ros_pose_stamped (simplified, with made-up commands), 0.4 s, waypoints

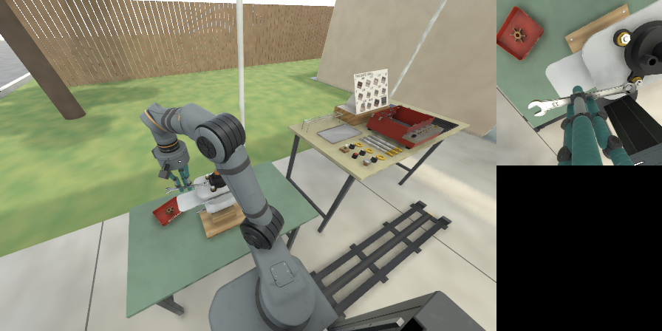R 529 160 346, 1 0 -100, 28 -96 0, 21. Base. Camera 15 132 864, 66 -34 -67, -45 -89 0
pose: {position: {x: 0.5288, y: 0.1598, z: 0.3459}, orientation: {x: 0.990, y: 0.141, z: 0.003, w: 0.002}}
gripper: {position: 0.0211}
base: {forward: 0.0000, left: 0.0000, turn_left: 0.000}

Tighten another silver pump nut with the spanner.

pose: {position: {x: 0.5402, y: 0.1653, z: 0.3457}, orientation: {x: 0.960, y: 0.281, z: 0.004, w: -0.001}}
gripper: {position: 0.0003}
base: {forward: 0.0000, left: -0.0002, turn_left: -0.001}
